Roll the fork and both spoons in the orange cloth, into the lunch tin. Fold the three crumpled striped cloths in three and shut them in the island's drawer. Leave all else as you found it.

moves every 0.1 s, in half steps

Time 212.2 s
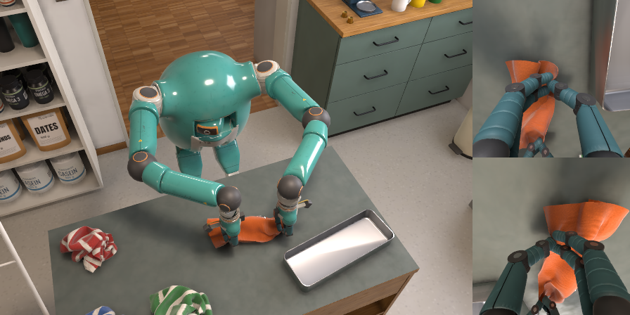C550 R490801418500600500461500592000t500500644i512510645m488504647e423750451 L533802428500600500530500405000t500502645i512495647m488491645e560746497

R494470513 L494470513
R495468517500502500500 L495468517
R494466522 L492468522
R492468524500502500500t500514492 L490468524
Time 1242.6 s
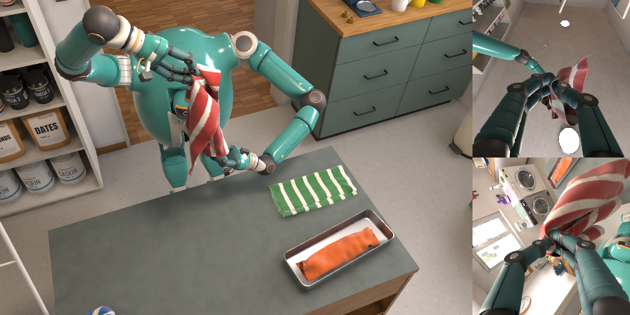C550 R469658449574565515433572519000t500494646i512505648m488505647e385672477 L474741459424440474533500406000t500505646i512497647m488495647e562755531

Lt500473483
hold
hold
hold
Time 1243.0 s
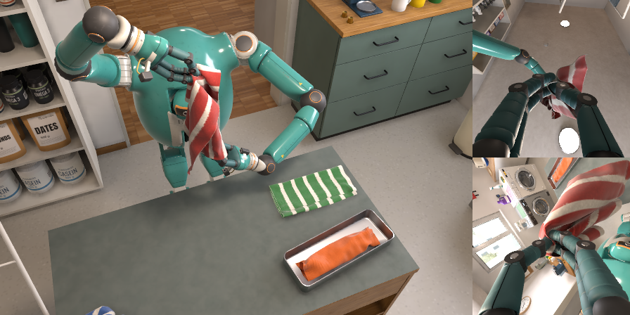C550 R469658449574565515433572519000t500494646i512505648m488505647e385672477 L474741459424440474533500406000t500504646i512498647m488497647e562755531

hold
hold
hold
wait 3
R483506495506502501500 L509492502502498489500
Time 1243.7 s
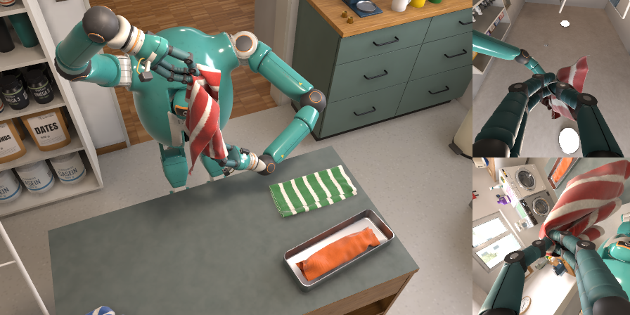C550 R468658449574565515433572519000t500494646i512505648m488505647e385672477 L474741459424441473533500406000t500504646i512498647m488497647e562755531

R466514490514504499500 L520482506504498479500
R459516488516506499500 L522474508505500475500
R459520486516506499500 L522476506505500475500
R461522489516506499500 L522474506505500475500
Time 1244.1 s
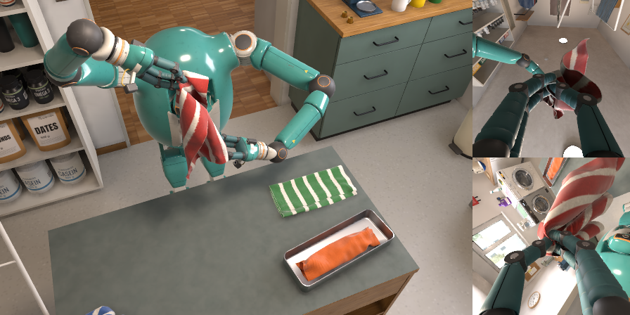C550 R460662447575563519435569531000t500494646i512505648m488505647e378676475 L479736461415457471534497406000t500504645i512499647m488497647e569743536

R463524489518506499500e460518495 L522474506505498475500
R465524488518506499500e461516499 L522470506505498475500
R465524488516506499500e463518497 L520470506505500475500e512424522
R468526490516506499500 L519472504503500475500e508424523
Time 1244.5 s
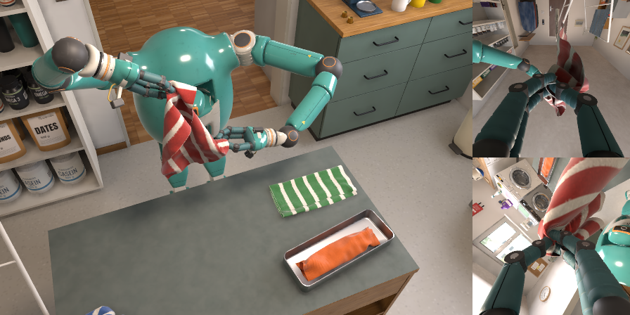C550 R452668444577559523437565542000t500494646i512505648m488505647e370680474 L483730462408476468534494406000t500504645i512499647m488497647e574728542

R468526492516506499500 L519468504503500473500
R469532490516506499500 L520468506503498473500
R468534490514506499500 L520464506503498473500
R468534490514506499500 L519464504501496473500
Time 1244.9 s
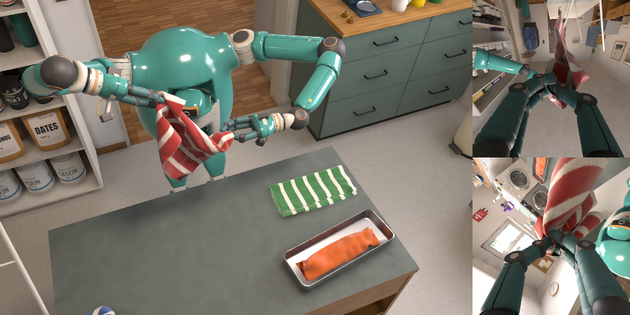C550 R445674442579556526440560553000t500494646i512505648m488505647e362685473 L487723463406495466534489406000t500504645i512499647m488497647e574712548

R468536490514506499500 L519462504501496473500
R469540490514506499500 L517462505501498475500
R472542491516506499500 L517458505501496475500
R476542492516506499500 L517458503503496473500
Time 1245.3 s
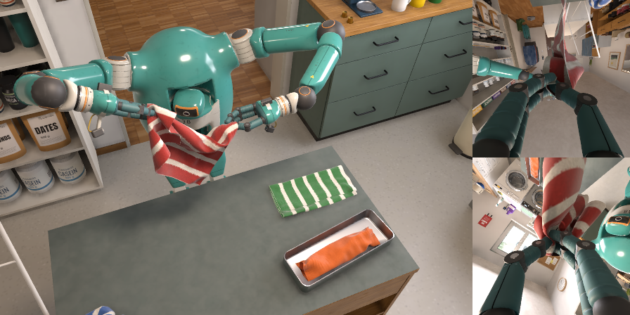C550 R439683440581552529443554562000t500494646i512505648m488505647e354691474 L491715464408513464534484407000t500504645i512499647m488497647e573700554

R478542494514504499500 L517458505503496473500
R485542495514506499500 L515460505501496473500
R491542498516506499500 L513462504501496475500
R496542501516506499500 L513460504501496475500
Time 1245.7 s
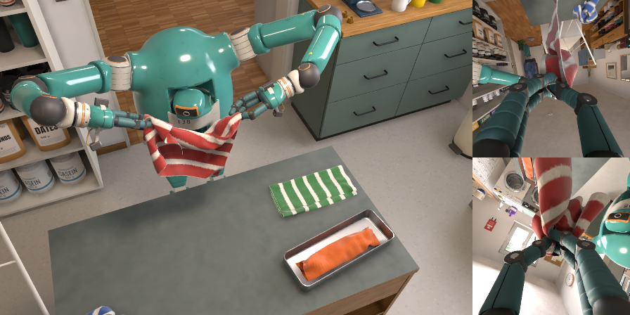C550 R436692439582548531446547570000t500494646i512505648m488505647e348696475 L494707465413531461533479408000t500504645i512499647m488497647e569689558

R498544502516506501500 L511460506501494473500
R498544502516506499500 L511460506501494473500e475450519
R498544502516506499500 L511460506501494473500
R498546500516506499500 L511460504501494473500
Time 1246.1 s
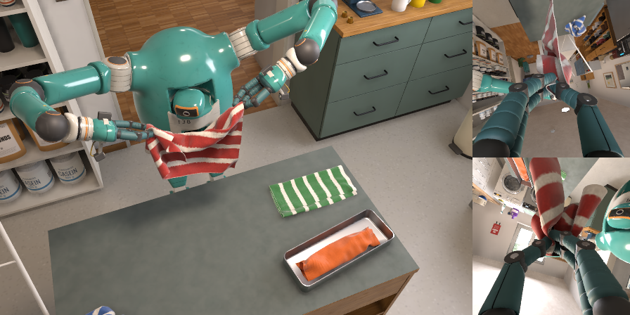C550 R436702440584543533450538578000t500494646i512505648m488505647e344700476 L497698466423548457533473410000t500504645i512499647m488497647e564680562

R498546502516506499500 L511462504501492475500
R498544502516508499500 L507462503501492475500
R498542502516508499500e485508509 L505464503501494473500
R498542502516506499500 L502464502501494473500
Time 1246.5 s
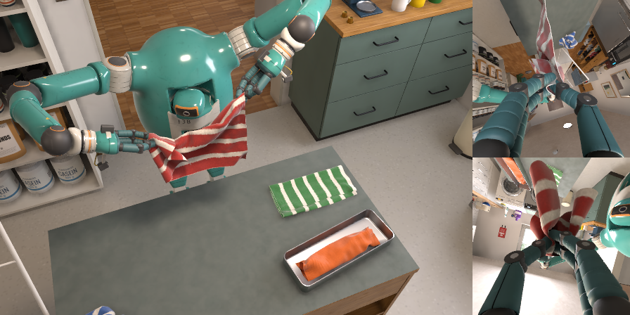C550 R436712440586539533455528585000t500494646i512505648m488505647e340703478 L499691467436562454532467411000t500504645i512499646m488497647e558672564

R501540504516506499500 L498464500501492475500
R507540505516506499500 L498468500502492477500e477480496
R516538507516506499500 L496468501500492480500e482486491
R525540512518508501500 L498474498502492479500e480486490
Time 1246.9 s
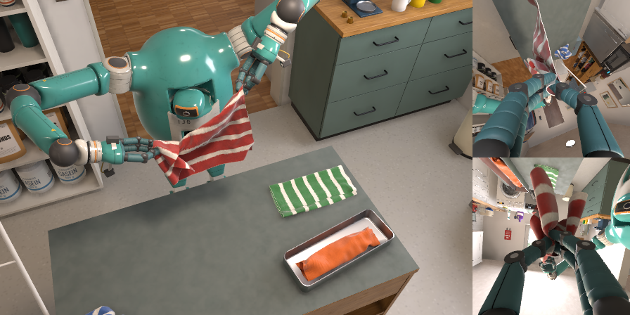C550 R438720442588534534459517590000t500494646i512505648m488505647e338706478 L499684467450572451532463413000t500504645i512499647m488497647e552666563

R531534512518508499500 L494466499500492480500e476482490
R534538516518506499500 L494474499500492480500e474482483
R538534517516506499500 L492470500500492478500e474484483
R544536518516508499500 L491472498500492478500e471484477
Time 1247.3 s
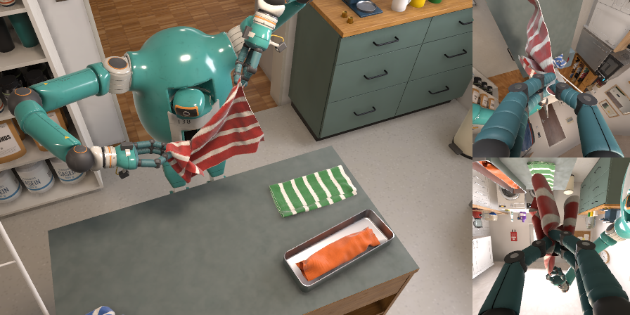C550 R446728445590529533464506593000t500494646i512505648m488505647e339709477 L498677467466579449531458415000t500504645i512499647m488497647e547662560

R544534518516508499500 L491478496502492479500e470486479
R527520511510504500500 L493486497
L496494501499498496500
hold
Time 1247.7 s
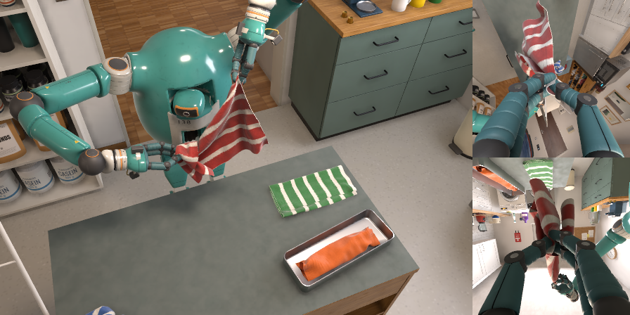C550 R451731447591526533466500594000t500494646i512505648m488505647e340711475 L497675466473581448530456415000t500504645i512499647m488497647e543660557

hold
hold
L502500498
hold
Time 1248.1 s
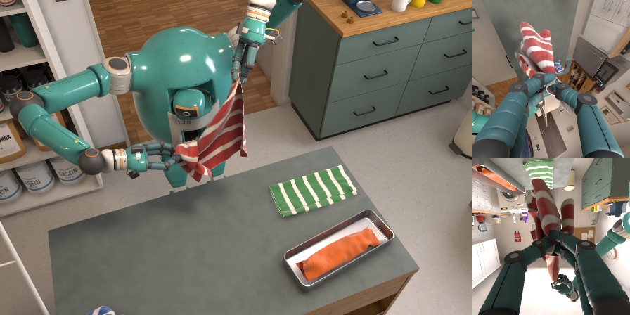C550 R451731447591526532466500594000t500494646i512505648m488505647e340711475 L497675466473581448530456415000t500504645i512499647m488497647e543660557

L500500500
hold
hold
R493506497501500496500t500527484i500477488m500479489
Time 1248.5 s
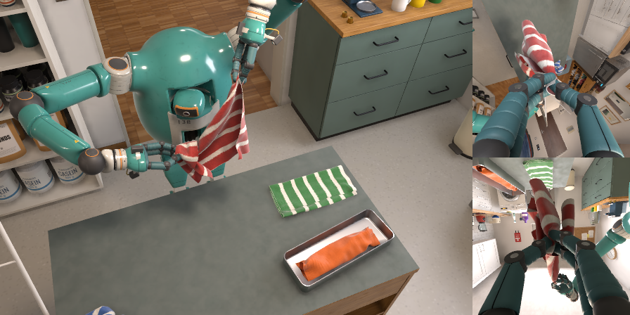C550 R451731447591526533466500594000t500494646i512505648m488505647e340711475 L497675466473581448530456415000t500504645i512499647m488497647e543660557

R487510494502502491500t500514491i500489493m500491494
R485512495502502491500t500493498i500508498m500509499
R485510497503500493500t500482499i500519498m500518499
R485510497503500493500t500479500i500520499m500520500
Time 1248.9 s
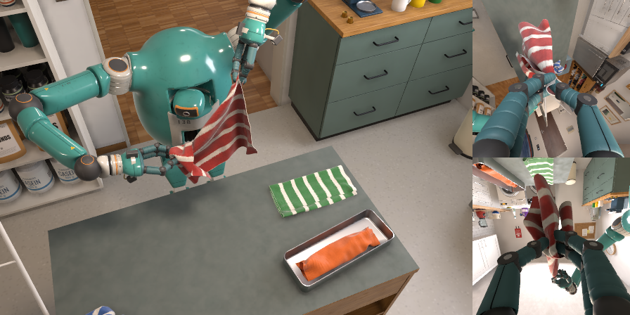C550 R448734446592520532467500594013t500484645i512514646m488515646e338713476 L497675466473581448530456415000t500504645i512499647m488497647e543660557

R485510495t500485501m500514501
R485510495501500496500t500494501i500506501m500506501
R485510495501500494500
R485510495503500493500t500501500
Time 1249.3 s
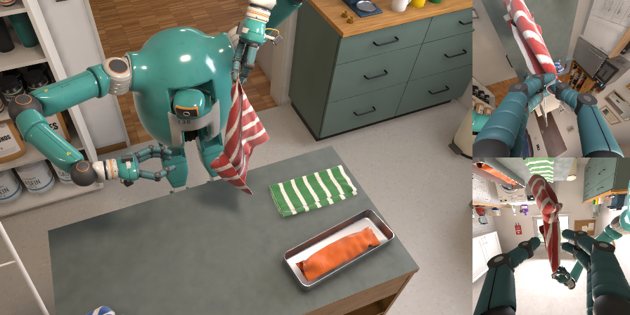C550 R444736445593516532467500594033t500474646i512525647m488524647e336715477 L497675466473581448530456415000t500504645i512499647m488497647e543660557

R485508495503500495500
R485508495501500496500
R483510495501500494500
R483510495503500493500
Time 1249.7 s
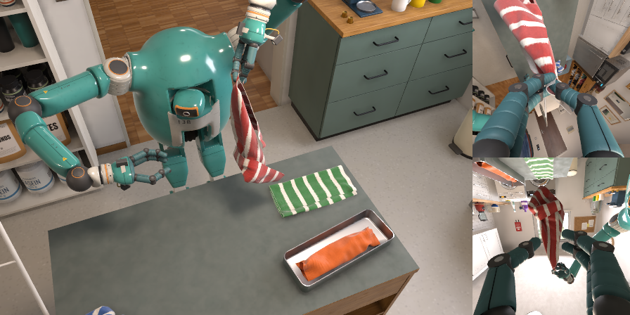C550 R441738444594511532467500595032t500475645i512524647m488524647e335717478 L497675466473581448530456415000t500504645i512499647m488497647e543660557

R483508495
R483506497501498496500
R483508497501500494500
R483508495503500493500
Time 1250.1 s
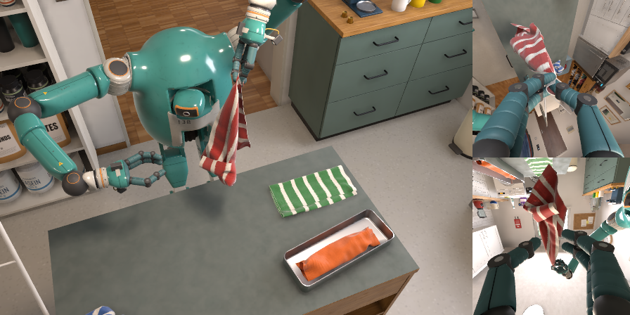C550 R437739443594507533467500594032t500475645i512524647m488524647e334718479 L497675466473581448530456415000t500504645i512499647m488497647e543660557

R482506493503500495500
R483504495501500496500
R483506497501500496500
R487504498
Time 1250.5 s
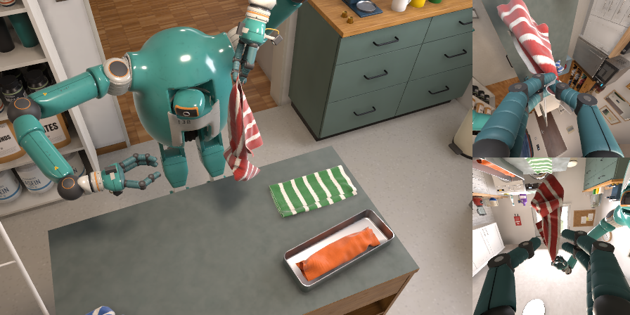C550 R433740442594504533467500594032t500475645i512524647m488524647e333720479 L497675466473581448530456415000t500504645i512499647m488497647e543660557

R496500499500500498500
hold
hold
hold
